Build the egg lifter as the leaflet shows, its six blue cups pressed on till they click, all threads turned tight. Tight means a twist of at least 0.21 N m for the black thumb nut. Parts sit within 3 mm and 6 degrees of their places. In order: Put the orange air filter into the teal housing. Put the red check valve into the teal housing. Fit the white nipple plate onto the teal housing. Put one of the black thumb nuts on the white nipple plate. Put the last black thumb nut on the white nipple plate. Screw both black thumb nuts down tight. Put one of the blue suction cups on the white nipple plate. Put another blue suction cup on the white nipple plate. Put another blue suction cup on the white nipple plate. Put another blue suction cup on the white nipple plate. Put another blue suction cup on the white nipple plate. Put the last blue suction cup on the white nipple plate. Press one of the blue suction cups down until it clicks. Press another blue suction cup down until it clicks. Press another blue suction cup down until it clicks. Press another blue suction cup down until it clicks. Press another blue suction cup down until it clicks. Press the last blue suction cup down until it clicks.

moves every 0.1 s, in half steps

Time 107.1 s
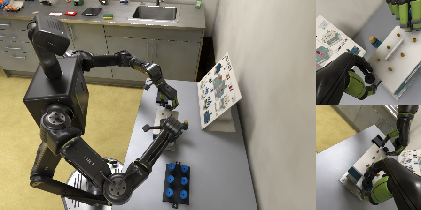C544 R511704407500600500486500599029t515524624i524568626m506568626r490540566l479539560e471666324 L518704458500600499407500537029t515476625i524431625m506431625r490460566l479461560e451673528

R498498501500444500500t500504500i500493500m500494500 L499500503502446499500t500495500i500504500m500505500
R497498502500462500500t500504500i500493499 L497502502502462499500t500495500i500505500m500505500
R496498500500480500500t500504500i500498499m500500499 L496498500500478500500t499500500m500505500
R496498497499496498500t499504500 L496498500501496502500t500501500i500505500m500500499
R497498499499508498500t500504499i499496499m500496499 L496500500501508502500m500500499
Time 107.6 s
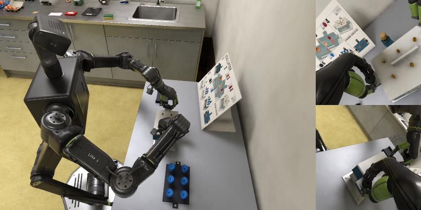C544 R511704407500600500464500593022t515529624i524565625m506567625r490540566l479539560e475666330 L518704458500600500401500515024t515474625i524436626m506434625r490460566l479461560e453674525

R497498499500520500500t501510497i499491498m500490497r500500498l500500498 L496500500500522500500t501490498i499504499m500505498r500500499l500500499
R497498499500534500500t502518494i498487497m500487496r500500497l501500497 L496500500500534500500t502481495i498508497m500509497r500500497l500500497
R497498499500552500500t503519493r500500497e480490468 L496500500501552502500t502476492i498512496m499512496l501500497
R497498499500568500500t503519494r500500497l501501497 L495500498501568502500m499509497r500500497
R497498499499578498500r500500497 L496502497500580500500t499478493i499516495r500500497l501499497
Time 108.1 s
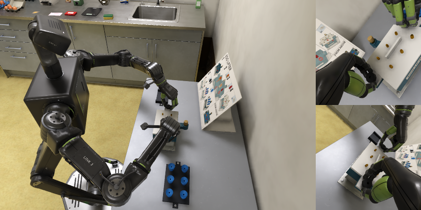C544 R511704407500600500509500600019t515529624i524563626m506564625r490540562l479540556e470665322 L519704459500600501417499556020t519470624i522431627m506439624r490460563l479461557e451672528

R497498499500584500500i498489496r500500497l500500498 L494502494498588501500i500516496m500505498
R497498499500586500500r500500497l500500498 L492502493499592503500t498479493i501517495m500506497r500500497l500500498
R497498499500588500500e496508497 L487502489499594503500r500500497l500500498
R496498497500590500500i498490497r500501497l500501498 L481502486497596504500t502485495l500500498
R495496498499592498500 L474502487498600505500t502489496r500499498l500499498
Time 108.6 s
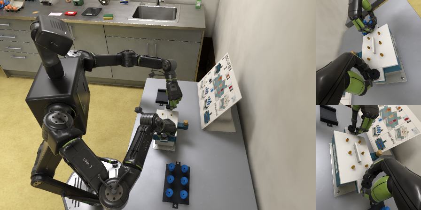C544 R511704407499600500580501560019t516528624i524562625m506562625r490541558l479540553e467665319 L523704460502600500483501599003t515457620i518431626m506446621r490460558l479460553e456670524

R495496498499582498500 L468500488501590506500i503518495m500501500
R490494499500484500500m500492497r499501499l500501499 L489494501500484500500r499499498l500499499
R490494499 Lt501495498i504515496r499499499l500499499
Li502512497m500502500l500499499
Rt498517494i498486495m500489495r500502499 Lt501496499m500503500r500498499
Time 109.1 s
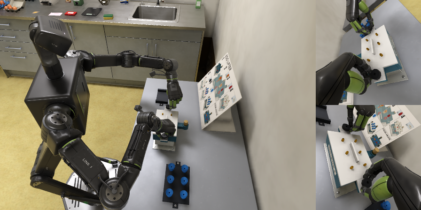C544 R511703407500600500581500559018t517531624i524564626m506565626r490542556l478542551e467666320 L523703459504600500483501599000t514452619i522439625m506445622r490458557l478458551e457670522

hold
R497498502500500500500 L497498502500500500500
hold
Ri497489497 Lt501494498i498512497m500505499
hold
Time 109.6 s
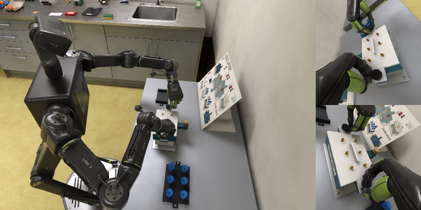C544 R511704407500600501581499558018t516530624i525563626m506564625r490543556l478542551e467666320 L523703459504600500482501598000t516452619i523441626m506447623r490457556l478458551e457670521

R497498502500500500500 L497498502500500500500t501494498i498512496m500505498
Lt501493497i499513495m500506497
hold
Li499511496m500505498
hold
Lt500492497
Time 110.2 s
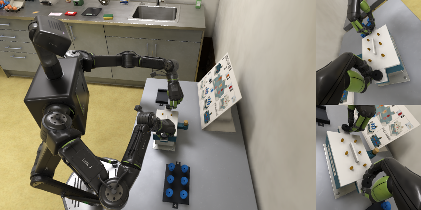C544 R511704407500600501581499558019t516530624i524563626m506564625r490543556l478542551e467666320 L524703458504600500482501598000t517451620i524443625m506448623r490457556l478458551e458670521

Rt500510497i499493498m500494498 Lt500495498i498509497m499503498
Rt500501500i500499500m500499500 Lt499508502i499499499m499493501r500500503l500500502
Rt500498500i500502500m500502500 Lt499524504i500487500m500481502r500504505l501503505
Rt500496500i500504500m500504500 Lt499530504i501483500m500479502r500503509l501502507
R498498501t500491500i500511500m500509500r500499502l500499501 Lt499526503i500483500m501485501
Rt500490500i499513499m500511499r500498503 Lt499512501i500492500l500500503
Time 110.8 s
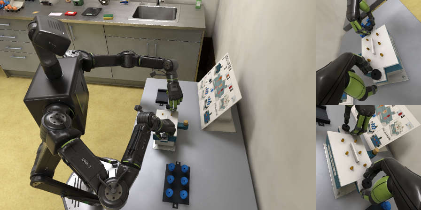C544 R511704407500600500581499558034t516523624i525571626m506571626r490543557l478541552e467666320 L523703459504600500482501598041t515481624i524425625m506426625r490460565l479461558e457670521

Rt499494500i499508499m500507499r500498507l501498505 Lt500503500l500500502
Ri499502500m500502500r500500505l500500504
Ri500499500r500499503l500499503 Lt500499500i500501500r500500501
Rr500500502l500500502
R497494502r500500502 L496494500500502500500
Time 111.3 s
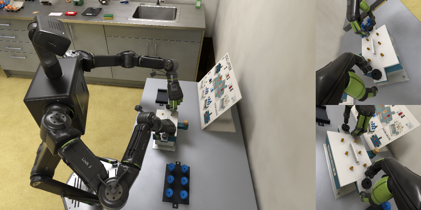C544 R511704407500600501581499558042t515518624i524575625m506576625r490541563l478540557e467666320 L523703459504600500483501598042t515482624i524425625m506425625r490460566l479461560e457670521

R496486500498498501500r500500502l501500502 L490486503500504500500
R496478500r500500502 L484480504501504502500
R496476500 L480480502
R497478502r500499501l500500501 L478484498
L475492496
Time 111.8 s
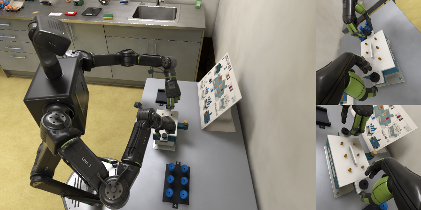C544 R511699407500600500581500559042t515518624i524575625m506575625r490541566l479539559e468664320 L519699459503600500485500599042t515482624i524425625m506425625r490460566l479461560e457668523

R498496501 L477498497
L487500498
L496498500
hold
R498498501
R498502501t500502500i500499500m500499500 L500500500498500501500t500497500i500501500m500501500
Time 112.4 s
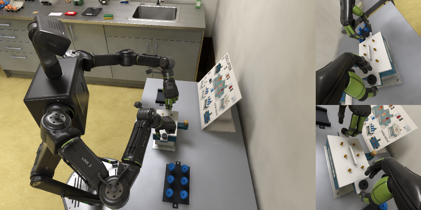C544 R511699407500600500581500559042t515518624i524575625m506575625r490540566l478539559e469664321 L517699459503600500485500599042t515482624i524425625m506425625r490460566l479461560e456669524

R500510500t501509499i499496500m500496499r500500499l501500499 L505508497499500503500t500491498i500504499m500504499r500499498l500500499
R501516497t500503500i500499500m500498500r500501500l501500500 L507514496500500504500t500497500i500501500m500501500r500499500l500501500
R499516498t500510499i500495500m500495499r500500498l500500499 L502514499t501490498i500505499m500505499r500500498l500500499
R498512501t499497500i501500500m500500501r500500501l500500501 L498512501t500503501i500500501m500500501r500500501l500500501
R497506502m500501500 L498508501
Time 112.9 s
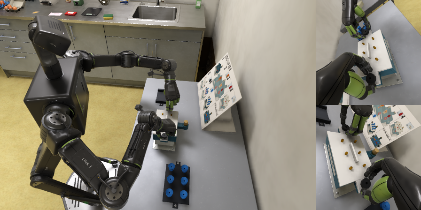C544 R511703407500600500581500559032t515525624i524572625m506572625r490540566l479539559e468666320 L518703458500600500485500599032t515475624i524428625m506429625r490460565l478461559e456670522

R497502502t500494501i500502500r500500501 L498506501t499506501r500500501
hold
R498500501 Lt500501500
hold
Li500499500
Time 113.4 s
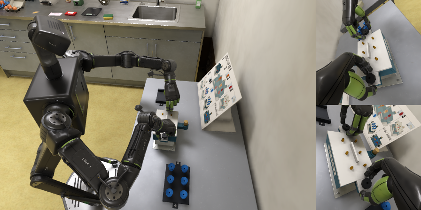C544 R511703407500600500581500559037t515520625i524573625m506573625r490540566l479539560e468666320 L518703458500600500485500599036t515479624i524428626m506428626r490460566l478461560e456671522

R498498501500498500500t500504500i500499500m500499500 L497500502500498500500t500498500i500501500m500501500
R497496499500494500500t501509498i500496499m500497499r500500498l500500499 L496500500500494500500
R497496499502486499500t500504499i500499500m500499500r500500499l500499500 L497500499500488500500t500499500
R498496501502476499500t500498500r500500501 L498500501500478500500
R498498501500464500500i500501501m500500501r500500501l500500501 L497500504500464500500
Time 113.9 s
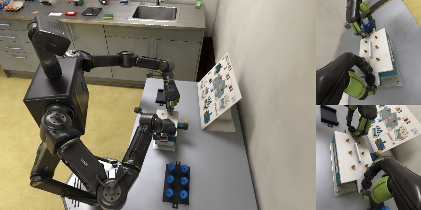C544 R511703407500600500571500570032t515524624i524572625m506572625r490540566l479539560e467666319 L518703458500600499471501596034t515478624i524429626m506429625r490460566l478461560e455671524

R500498500500448500500 L497500504500448500500
R499498498500432500500 L498500501500434500500
R499498498500422500500 L497500499501424502500
R498498501500416500500 L497500499501420502500i500499500
R498498501502414499500 L498500501502418499500
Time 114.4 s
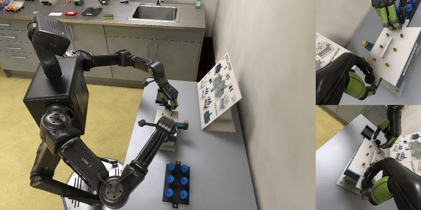C544 R511703407499600500510500599034t515523624i524572626m506571625r490540566l478539560e469665321 L518704458499600499418500557033t515478624i524430625m506429625r490460566l478461560e451672529

R498498501502420499500t500504500i500494500m500495500 L499500503502422499500t500495500i500505500m500505500
R498498501502434499500 L500500500500436500500e514504481
R496498500500450500500t500504501i500493500m500495500 L497500499500454500500t500495500i500505500m500506500
R496498500500468500500t500504501i500493500m500495500 L498496501502470499500t500496500i500505500m500506500
Rt500504500i500498500m500495500 L497498499500486500500t500495500i500505500m500506500
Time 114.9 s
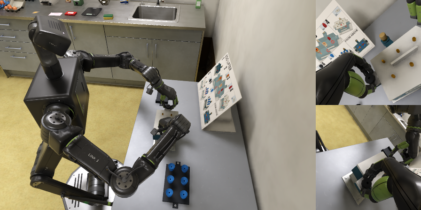C544 R511703407499600501463499593022t515527625i524564626m506565626r490540566l478539560e475667330 L519704458500600500401500514023t515473625i524436626m507435626r490460566l478461560e453674525

R497498499499502498500t500502499i500497499m500499499 L497498499500500500500t500500499i500503500m500500499
R497498499499514498500t500509497i499493498m500497498r500500499l501500499 L496498500500514500500t501491498i499503499m499505498r500500499l501500499
R497498499500524500500t501517495i498489497m500493497r500500497l501500497e491494484 L496498500500526500500t502483495i499507497m499509496r500500497l501500497
R497498499500540500500t502523493i498487496m499489496 L496498500500540500500t502477493i498511496m499512495
R499498498498558501500t503522493r500500497l501500497 L496498500500558500500r500500497l501500497
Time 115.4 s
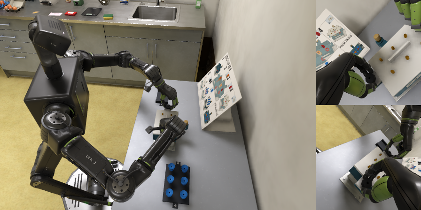C544 R511704407500600500486500599019t514529624i524563626m506564625r490540563l479539557e472666326 L519704459500600500407500537022t519472624i523433626m505435626r490460563l479461557e451673527

R497498499498572501500i498487496r500500497l501500497 L495500498500574500500r500500497l501500497
R497498499499580498500t504521493r500500497 L495500496500584500500t497479493
R497498499499586498500r500500497l500500498 L494500494499590503500r500500497l500500498
R497498499500588500500r500500497l500500498 L492500493499592503500
R497498499500588500500 L489500492500594500500t487480494r500499497l500500498
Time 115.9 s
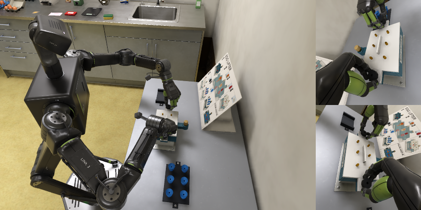C544 R511704407499600500560501580019t515529624i525563626m506562625r491540559l479539554e466664318 L521704460501600500458500591015t520466623i519428627m505446621r490460559l479461554e452670528

R497498499500590500500r500501498l500501498 L483500486499598503500t493482494m500501500l500499498
R496498500500592500500 L476500486500600504500i503520495r500499498
R496498500499584498500m500493497 L470500487501594506500i504519495m500501500l500499499
R495496498499550498500i498489496m500494497r499501499l500501499 L463500491501560506500r499499499l500499499
R489494501500474500500 L485494506500474500500t501495498i505515496m501501500 B500500500
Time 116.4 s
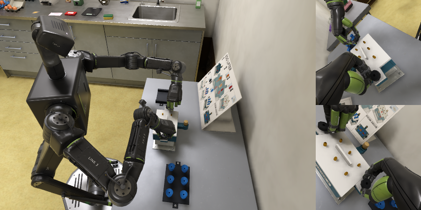C544 R511704407499600502595500532018t516528624i525562626m506561624r490541557l479541552e471667325 L522703456502600499518500598000t514452618i521442624m505446622r490458557l478459552e462667514

Rt502525492m500495498r499501499l500501499 L500494512500486496500t503496499m501502500r500499499l500499499
R495496503t502521493i497486495m500492497r500502499 Lt502497500i500509498m500504500r500499499
Rt502518494i496483494m500488495 Lm500505499r500499499
Lt501496499i499512496m500505498
L497498504500500500500t501495498i499513496m500506498
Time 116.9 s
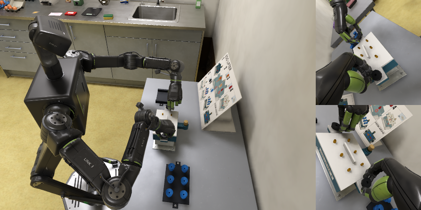C544 R511703407500600501590500544018t515530624i524564626m506564625r490543556l478541551e469667322 L523703457504600499515501599000t517451619i523441625m506447623r490457556l478458551e462668514

Ri497484495m500490496
Li498512496
L495500507t500494498m499506498
Rt503519494i498485496m500491497
Rt501509497i499493498m500496498 Lt500498499i498508497m500502499r500500501l500500501
Rt500499500i500501500m500501500 Lt499512503i500497499m501491501r500501502l500500503
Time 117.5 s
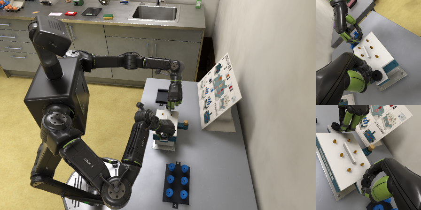C544 R511703407500600501590500544020t515530624i524565626m506564625r490543556l478541551e469667322 L523703457505600498515501599000t516451620i523443625m506448623r490457556l478458551e462668514

Rt500498500i499503500m500502500 Lt499526505i501485500m501481502r500502506l501502506
Rt500496500i499504500m500504500 Lt499530505i501483500m500480502r500502508l501502507
Rt500489500i499511499m500511500r500499502l500499501 Lt500525502i500484500m500485501r500501507
Ri500509499m500512500r500499504l500499503 Lt500510500i500494500l500501503
Rt500494500i500505499m500507500r500497505l501497504 Lr500500502
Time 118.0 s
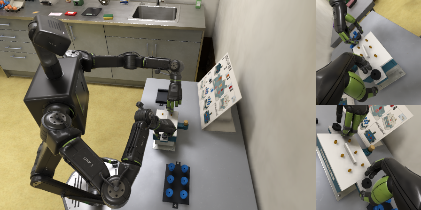C544 R511703407499600501590500545042t515519624i523576625m506576625r490542559l478540553e469667322 L523703458504600499515501599043t515483624i524424625m506425625r490460565l478461559e462668514

Rm500501500r500498506l501499505 Lt500499500i500501500
Rr500500504
Rr500501503l500500502
R498492501m500499500r500500502l500500502 L497492502
R498486501r500500502 L496486505
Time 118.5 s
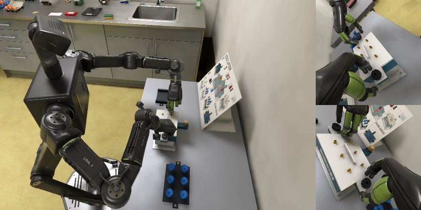C544 R511703407499600501590500545042t515518624i523575625m506576625r490541564l479539558e469666322 L523703458504600499515501599042t515482624i524424625m507425625r490460566l478461560e462667514

R498480501l500500502 L492480507
R499476503r500500501 L486478508501500502500
R500480504 L479484507
L473494506
L478500505
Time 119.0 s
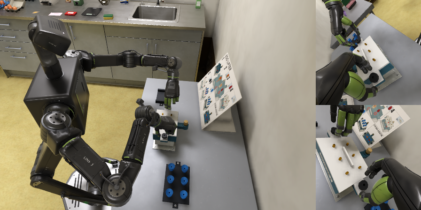C544 R511699407499600501589500545042t515518624i523575625m506575625r490541566l478539559e470665323 L518699459504600499515500599042t515482624i524424625m507425625r490460566l478461560e461667517

R498498501
R498498501
hold
hold
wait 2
L496498500
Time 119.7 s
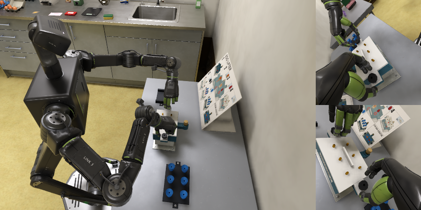C544 R511699408499600501590500545042t515518624i523575625m506575625r490541566l478539559e470665323 L518699459504600499515500599042t515482624i524424625m507425625r490460566l478461560e460667518

hold
hold
R498500501t500501500m500499500 L497500499t500499500i500501500m500501500
R497508499499500498500t500504500i500499500 L500506496501500502500t500497500m500502500
R495514498496500497500t501510499i500496500m500495499r500500498l501500498 L502512492501500506500t500490499i499504500m500505499r500500498l501499498
R496516497t500504500i500499500m500498500r500499500l501500500 L502514495t500496500i500502500m500502500r499500500l501500500
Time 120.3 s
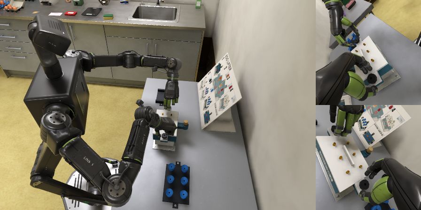C544 R511701407500600500590500545036t515522624i523574625m506573625r490541565l479539559e470666323 L518701458501600500515500599037t515478624i524426625m506427625r490460566l479461559e461668517

R497514499t501510498i500495499m500494499r500500498l500500499 L499514498t500490498i499506499m500506498r500500498l500500499
R497510499t499496500i501500500m500501500r500500501l500500501 L497512502t500504500i500499500m500499500r500500501l500500501
R497506502 L497506502
R498502501t499493501i500502501m500503501
hold
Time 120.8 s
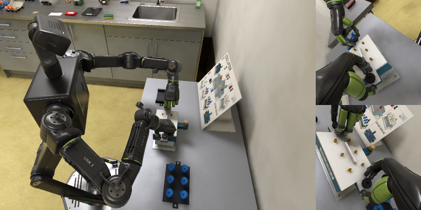C544 R511704407500600499590500545036t515522624i524573625m506572625r490540566l479539559e469667322 L518704458501600500515500599035t515478624i523429625m507428625r490460566l479461559e461669516

Rt500499500
Li501498501
Rt500502500i500499500m500499500
R498498501500494500500t501507499i500496499m500497499r500500499l500500499 L497502499500494500500t500495500i500501500m500502500r500500499l500500499
R498498501500488500500t501500500i500499500m500499500r499500500l500500501 L497502499500488500500t501487498i499505499m500506499r500500497l500500497
R497498499500478500500t500499500 L497502499500476500500t501480495i499508498m499510497l501500497
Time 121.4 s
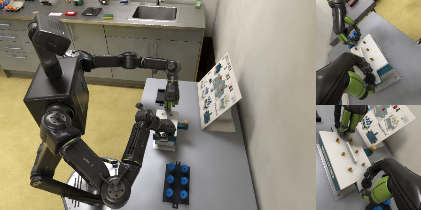C544 R511704407500600499586500551032t515524624i524571625m506571625r490540566l479539560e469667322 L518704458500600500508500600026t516472623i523432624m506432624r490460564l478461558e460669517

R497498499502466499500i500501500r500500501l500500501 L498500501500464500500t499504501i500498501m500499501r500500501l500500501
R498498501500448500500 L497500499500444500500t500508502l500500502
R497498499500430500500e492480486 L496500497502426499500t500509502i501493502m500494502e466504546
R497496499501420502500 L496502500500414500500t500504500i501494501r500500501
R501496497500416500500 L497502499500408500500t500500499i501494501e470534519
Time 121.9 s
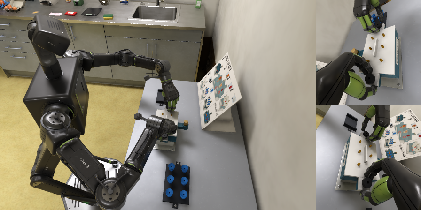C544 R511703407500600499543501590034t515522624i524572625m506572625r490540566l478539560e467663318 L518703458500600500447500585035t515479624i524429625m506429625r490460566l478461559e453671527

R500498500502410499500 L500502500500404500500t500499500e479552496
R500498500502408499500t500502500i500498500m500497500 L500502500500404500500t500497500i500500501m500502500
R498498501500418500500t500504500i500496500m500495500 L499502503499412498500t500495500i499505500m500505500
R498498501500432500500i500496500m500495500 L499502503501428497500t500495500i499507500m500505500
R497496502500452500500t500504500i500496500m500495500 L498500501502448499500t500495500i500507499m500505500
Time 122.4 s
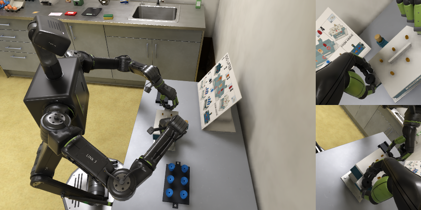C544 R511704407500600500470500596026t515526624i524568625m506567626r490540566l478539560e474665327 L518704458501600500403501524025t515474624i524434626m506433625r490460566l478461559e451679524

R497496502500472500500t500503500i500496500m500500499 L498500501501468502500t500496500i500506500m500505500
Rt500503500i500496500 Lt500501500i500506500m500505500
R497498499500504500500t500503500i500496500m500501500 L496498500502502499500t501498500i500501500m500501500
R497500499500516500500t500504499i500498499m500497499r500500499l501500499 L496498500502516499500t502489497i499504498m500505497r500500499l501500499
R497500499500528500500t501509498i499496499m500494499r500500497l501500497e489494481 L496500500500530500500t502481495i498507497m500508496r500500497l501500497
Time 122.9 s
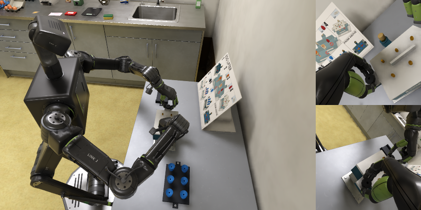C544 R511704407500600500471500596022t515529624i524565625m506566625r490540566l479539559e474665329 L519704458501600500403501522022t515472624i524436626m506435626r490460565l479461559e452680523

R497498499499546498500t501514496i499493498m500492498 L496500500500546500500t502478493i498511496m500511495
R498498501499564498500t502513496m500493498r500500497l501500497 L496498500500562500500r500500497
R498500501500576500500t502513496i499493498m500492498r500500497l501500497 L496500497501576502500r500500497l500500498
R498498501500582500500r500500497 L494500494501586502500t495479493l501499498
R497498499500586500500t501515496i498493498r500500497l500500498 L492500493498592501500t492479493r500500497l501499498
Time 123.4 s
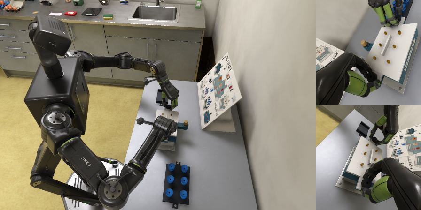C544 R511704407500600499536501593020t516529624i524563625m507564625r490540561l479539555e468663319 L520704459501600501435500576020t531471624i519430626m506441623r490460561l479460555e450676527

R497498499500588500500t501518495i498492498m499492497r500500497l500500498e490516494 L489500492498594501500l500499498
R497500499499588498500t502521493i498491497m499491496l500500498 L487500489501596502500r500499497l500500498
R497500499499590498500r500501498l500501498 L483500486502600503500
R497498499499592498500m500492497 L475500484501602506500t496485495i504519495m500501500r500499498l500499498
R496498497499590498500i499493498r499501498l500501499 L466500489501598506500
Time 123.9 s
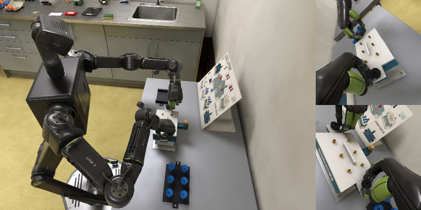C544 R511704407499600500593501535019t516528624i523562624m506562624r490541558l479540552e469667322 L524704458504600500512500599000t517455619i517435625m506448620r490459557l479459552e460671516

R490494499500496500500 L489494501500496500500i505516496m500500501r499499499
L487492505500490500500i505513497r499499499 B500500500
Rt500521493i499491497r500502499l500501499 L484494509t500497499i502510497m500502500r500499499
Rt499516495i498487496m499488495 Lt500496499m500503500r500498499
Lt501495499i499511497m500504499
